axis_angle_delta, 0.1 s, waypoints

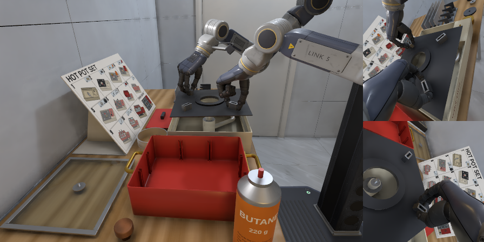R 585 -11 145, 14 -16 -98, 76 65 0, 8, tips 15 34 124, 25 57 126, 7 58 125, -10 43 56, -22 42 51. L 448 150 144, 0 -1 -100, -65 76 -1, 14, tips 18 -27 124, 18 -67 126, 6 -45 62, -10 -43 56, -22 -42 51. Base. Camera 573 788 399, 6 -90 -43, -100 -4 -5

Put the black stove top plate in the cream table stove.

right position: 0.2 1.5 -1.1; rotation: 0.67 -0.72 0.16 0.3; gripper: 0.0; thumb: 0.3 2.8 -1.2; index: -0.4 -1.5 -0.6; middle: -0.1 -1.3 -0.7; ring: 0.0 0.0 0.0; little: 0.1 -0.1 0.1
left position: 0.3 1.6 -1.1; rotation: 0.79 0.05 -0.61 0.7; gripper: 0.1; thumb: 0.2 -2.7 -1.0; index: 0.1 2.7 -1.0; middle: 0.0 0.1 0.0; ring: 0.0 0.1 0.0; little: 0.1 0.1 0.1
base: 0.0 0.0 0.0
